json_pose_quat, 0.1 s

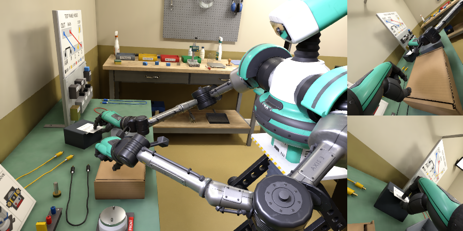R 666 -336 81, 61 -38 -70, 59 -37 71, 0, tips 14 35 125, 16 56 126, 7 44 74, -10 40 66, -21 39 59. L 576 -10 121, 18 -35 -92, -42 82 -40, 9, tips 15 -30 124, 15 -64 125, 6 -44 75, -10 -40 66, -21 -39 60. Base. Camera 512 679 570, -15 -91 -38, -99 14 6
{"right": {"position": [0.666, -0.336, 0.081], "rotation": [0.338, 0.807, 0.446, 0.188], "gripper": 0.000, "thumb": [0.014, 0.035, 0.125], "index": [0.016, 0.056, 0.126], "middle": [0.007, 0.044, 0.074], "ring": [-0.010, 0.040, 0.066], "little": [-0.021, 0.039, 0.059]}, "left": {"position": [0.576, -0.010, 0.121], "rotation": [0.047, -0.231, 0.952, -0.196], "gripper": 0.009, "thumb": [0.015, -0.030, 0.124], "index": [0.015, -0.064, 0.125], "middle": [0.006, -0.044, 0.075], "ring": [-0.010, -0.040, 0.066], "little": [-0.021, -0.039, 0.060]}, "base": [0.000, 0.000, 0.000]}

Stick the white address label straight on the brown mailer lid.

{"right": {"thumb": [0.015, 0.041, 0.125], "middle": [0.007, 0.043, 0.074]}, "left": {"middle": [0.006, -0.043, 0.075], "little": [-0.021, -0.039, 0.059]}}
